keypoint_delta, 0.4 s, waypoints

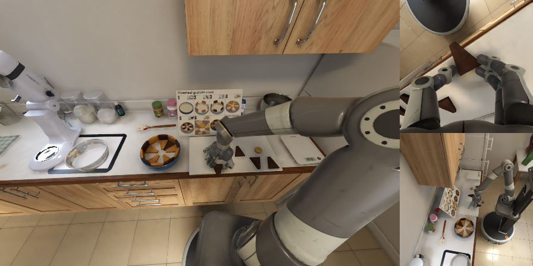R 106 659 378, 0 100 0, -84 0 55, 40, tips 0 -32 175, 30 31 177, 0 31 177, -30 111 167. Base. Head 11 47. Camera 694, 0 73 68, 100 0 0

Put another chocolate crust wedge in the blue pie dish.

R496500491496500501504500497t500501500i500498500m500500500r500499500 B500500500 E500500
